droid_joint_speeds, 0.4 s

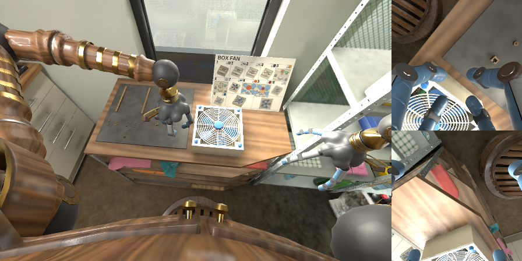R joints -69 -55 90 144 73 -109 -75, 366 -419 213, 9 15 -99, -26 96 12, 195, tips 0 -110 179, 109 0 179, 0 109 179, -109 0 179. L joints 46 94 -106 134 81 -76 -3, 474 132 202, 0 -1 -100, 4 100 -1, 49, tips 0 34 179, 35 0 179, 0 -34 179, -35 0 179. Torso joints 415. Base. Head 6 60. Camera 101 6 822, 49 5 -87, 10 -100 0

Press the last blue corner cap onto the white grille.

[0.00, 0.00, 0.01, 0.00, 0.00, 0.00, 0.00, 0.00, 0.000, 0.000, 0.000, 0.000, 0.000, 0.000, 0.000, 0.000, 0.000, 0.000, 0.000, 0.000, 0.41, 0.11, 0.01, -0.05, 0.10, 0.08, -0.48, 0.75, 0.000, 0.000, 0.000, 0.000, 0.000, 0.000, 0.000, 0.000, 0.000, 0.000, 0.000, 0.000, -0.002, 0.000, 0.000, 0.000, 0.00, 0.00]
